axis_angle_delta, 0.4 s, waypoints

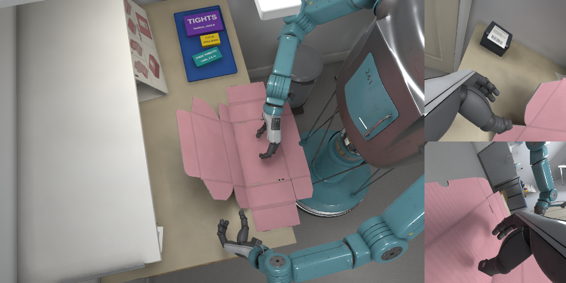R 413 -9 36, 40 7 -91, -1 100 7, 60, tips 15 10 124, 21 84 126, 4 84 125. L 579 229 100, -8 -91 -42, -83 -17 53, 51, tips 15 -10 125, 21 -78 126, 4 -73 126. Base. Camera 641 353 1135, -5 -35 -94, -98 21 -2

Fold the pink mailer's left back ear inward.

right position: 0.4 -1.9 -0.4; rotation: -0.03 1.00 -0.06 22.8; gripper: 6.0; thumb: 0.0 0.0 0.0; index: 0.0 0.0 0.0; middle: 0.0 0.0 0.0
left position: 1.3 0.5 -2.6; rotation: 0.59 -0.56 -0.58 20.9; gripper: 3.6; thumb: 0.0 -0.6 0.0; index: 0.0 1.0 0.0; middle: 0.0 1.0 0.0
base: 0.0 0.0 0.0
